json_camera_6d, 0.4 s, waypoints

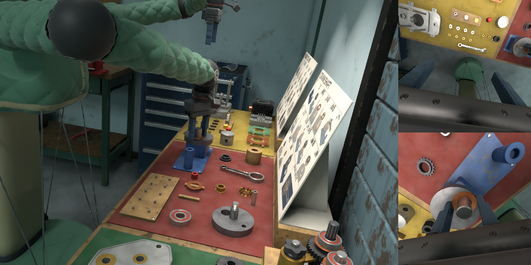R -5 6 1124, -11 93 35, -73 16 -66, 45. L 47 -367 1331, -11 93 35, -19 32 -93, 110. Base. Camera 475, 11 -93 -35
{"right": {"position": [-0.005, 0.006, 1.124], "rotation": [0.674, 0.326, -0.662, -0.730, 0.161, -0.664], "gripper": 0.045}, "left": {"position": [0.047, -0.367, 1.331], "rotation": [0.975, 0.167, -0.146, -0.194, 0.322, -0.926], "gripper": 0.110}, "base": [0.000, 0.000, 0.000]}

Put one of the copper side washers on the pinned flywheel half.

{"right": {"position": [-0.005, 0.006, 1.123], "rotation": [0.679, 0.323, -0.660, -0.727, 0.164, -0.667], "gripper": 0.056}, "left": {"position": [0.047, -0.367, 1.332], "rotation": [0.975, 0.166, -0.147, -0.195, 0.323, -0.926], "gripper": 0.110}, "base": [0.000, 0.001, -0.001]}
